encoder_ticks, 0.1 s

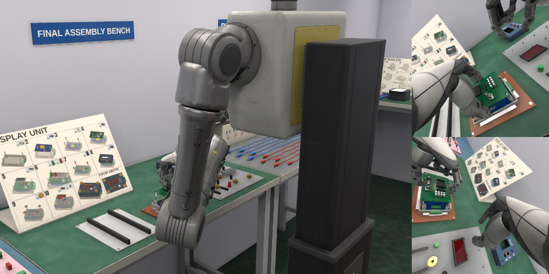R joints 32 57 -65 125 34 -49 30, 505 -152 910, 0 0 -100, 65 76 0, 22, tips 14 24 134, 17 77 135, 7 47 80, -11 43 72. L joints 5 11 -59 118 -23 -90 58, 421 12 873, 2 -2 -100, -100 1 -2, 73, tips 11 -5 134, 26 -94 135, 7 -95 135, -11 -45 62. Torso joints 845. Base. Camera -497 898 1418, 64 -72 -28, -75 -66 0
2417,2699,1305,3472,2432,1493,2389,22,14,24,134,17,77,135,7,47,80,-11,43,72,2103,2178,1372,3394,1786,1021,2713,73,11,-5,134,26,-94,135,7,-95,135,-11,-45,62,845,0,0,2048

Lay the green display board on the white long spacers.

2416,2700,1305,3472,2432,1494,2388,22,15,24,134,16,77,135,7,47,80,-11,43,72,2114,2191,1358,3391,1794,1023,2740,58,11,-14,134,26,-89,135,7,-91,135,-11,-46,62,845,0,0,2048
